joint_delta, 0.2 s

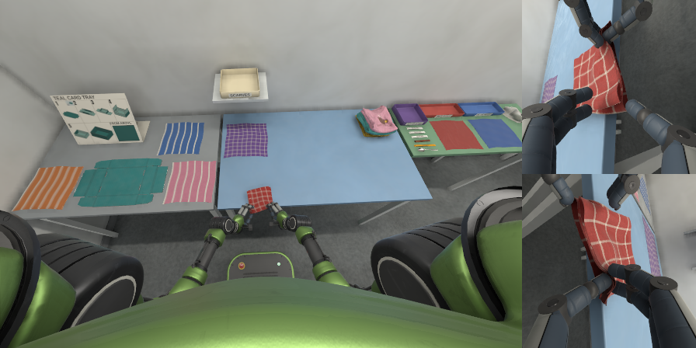R joints -12 -19 83 27 -47 -26, 408 -64 779, 75 50 -43, 51 -1 86, 0, tips 0 -6 142, 12 8 145, -12 8 144. L joints -18 -19 86 24 -55 -18, 388 40 779, 67 -52 -53, -61 1 -79, 39, tips 0 29 146, 12 -28 147, -12 -28 147. Torso joints 746. Base. Camera 96 -3 1733, 48 -2 -88, -4 -100 0

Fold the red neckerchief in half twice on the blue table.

R498502493502506498500t500508496i500492497m500493497 L500500500500500500499t500499500i500500500m500501500 B500500500
